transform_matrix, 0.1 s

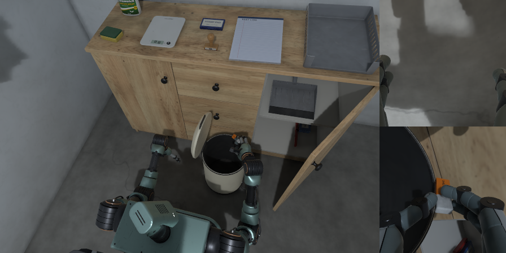R 612 -187 402, 78 40 -48, 59 -23 77, 10, tips 0 -15 146, 12 6 144, -12 17 147. L 544 238 134, 0 0 -100, 0 -100 0, 126, tips 0 75 145, 12 -74 147, -12 -74 147. Camera -44 -228 1568, 50 23 -84, 26 -96 -10
right matrix: -0.197 0.592 0.782 0.612 0.887 -0.232 0.399 -0.187 0.418 0.772 -0.479 0.402; gripper: 0.010; thumb: 0.000 -0.015 0.146; index: 0.012 0.006 0.144; middle: -0.012 0.017 0.147
left matrix: 1.000 0.001 -0.002 0.544 0.001 -1.000 0.001 0.238 -0.002 -0.001 -1.000 0.134; gripper: 0.126; thumb: 0.000 0.075 0.145; index: 0.012 -0.074 0.147; middle: -0.012 -0.074 0.147

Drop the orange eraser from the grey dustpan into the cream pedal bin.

right matrix: -0.248 0.673 0.697 0.601 0.883 -0.139 0.448 -0.164 0.398 0.727 -0.560 0.363; gripper: 0.000; thumb: 0.000 -0.008 0.143; index: 0.012 0.007 0.145; middle: -0.012 0.005 0.143
